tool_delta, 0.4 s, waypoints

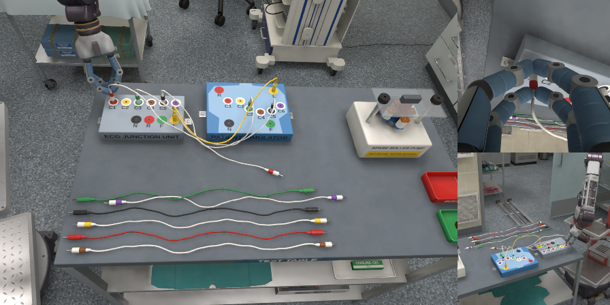R -289 684 654, 16 93 -34, 89 1 46, 0, tips 18 -6 146, 18 5 146, -18 8 147, -18 -9 147. Base. Camera 767, 6 84 55, 100 -8 0

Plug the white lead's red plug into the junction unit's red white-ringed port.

R501500503500500500500t500509496i500487494m500486494r500515493
